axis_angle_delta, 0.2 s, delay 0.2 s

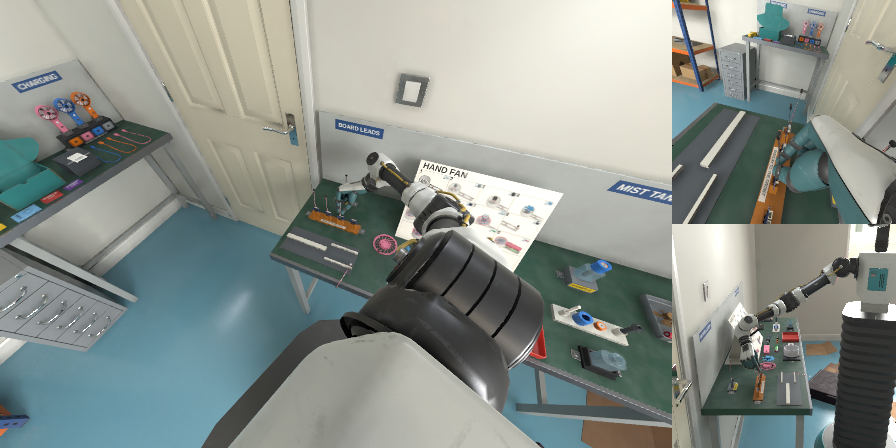R 412 -500 888, -2 47 -88, 97 22 10, 0, tips 16 39 124, 16 54 126, 6 44 68, -10 41 61, -21 40 55. Base. Head -48 52. Camera 41 -63 1540, 41 -45 -79, -74 -67 0

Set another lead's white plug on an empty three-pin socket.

position: 0.4 -0.3 -0.2; rotation: 0.62 0.79 0.00 6.1; thumb: 0.0 0.4 -0.2; index: 0.1 -0.3 -0.1; middle: 0.0 0.0 0.0; ring: 0.0 0.0 0.0; little: 0.0 0.0 0.0
base: 0.0 0.0 0.0
